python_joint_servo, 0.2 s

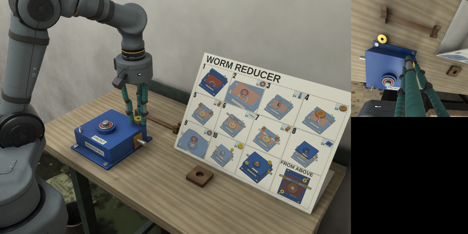R joints -45 61 14 103 -21 75 -96, 485 17 84, 0 0 -100, 85 -53 0, 28. Torso joints 657. Camera -104 -605 629, 65 53 -54, 62 -78 -1
arm.servo_j([-0.779, 1.071, 0.249, 1.792, -0.362, 1.302, -1.673])
arm.gripper.move(0.028)
torso.move(0.657)

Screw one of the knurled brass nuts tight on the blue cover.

arm.servo_j([-0.858, 1.172, 0.289, 1.734, -0.367, 1.324, -1.214])
arm.gripper.move(0.019)
